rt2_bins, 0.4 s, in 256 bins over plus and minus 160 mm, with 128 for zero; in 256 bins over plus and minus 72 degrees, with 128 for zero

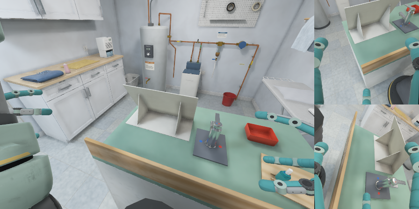R 367 -101 322, 14 88 -46, 99 -14 5, 142, tips 0 -82 147, 71 41 147, -71 41 147. L 212 504 329, 82 -26 -51, -4 -92 40, 142, tips 0 82 147, 71 -41 147, -71 -41 147. Base. Head 26 34. Camera 105 45 563, 74 37 -56, 44 -90 0

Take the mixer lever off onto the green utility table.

0 128 128 128 128 128 128 0 128 128 128 128 128 128 128 128 128 128 128 128 128 128 128 0 128 128 128 128 128 128 128 128 128 135 169 131 128 128
